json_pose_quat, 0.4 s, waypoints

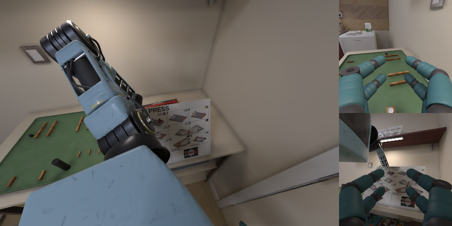R 244 -41 970, -7 86 51, 100 5 5, 36, tips 19 -26 131, 19 26 131, -19 26 131, -19 -27 131. L -61 641 1018, -87 47 -11, 48 88 0, 32, tips 18 24 131, 19 -24 131, -19 -24 131, -19 25 131. Base. Head 63 46. Camera 88 73 1411, 32 62 -72, 89 -45 0
{"right": {"position": [0.244, -0.041, 0.970], "rotation": [0.619, -0.325, -0.376, -0.608], "gripper": 0.036, "thumb": [0.019, -0.026, 0.131], "index": [0.019, 0.026, 0.131], "middle": [-0.019, 0.026, 0.131], "ring": [-0.019, -0.027, 0.131]}, "left": {"position": [-0.061, 0.641, 1.018], "rotation": [0.648, -0.182, -0.721, -0.165], "gripper": 0.032, "thumb": [0.018, 0.024, 0.131], "index": [0.019, -0.024, 0.131], "middle": [-0.019, -0.024, 0.131], "ring": [-0.019, 0.025, 0.131]}, "base": [0.000, 0.000, 0.000], "head": [1.101, 0.798]}

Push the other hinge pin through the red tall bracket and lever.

{"right": {"rotation": [0.619, -0.325, -0.377, -0.608], "gripper": 0.037}, "left": {"position": [-0.064, 0.631, 0.897], "rotation": [0.659, -0.163, -0.719, -0.147], "index": [0.019, -0.025, 0.131]}}
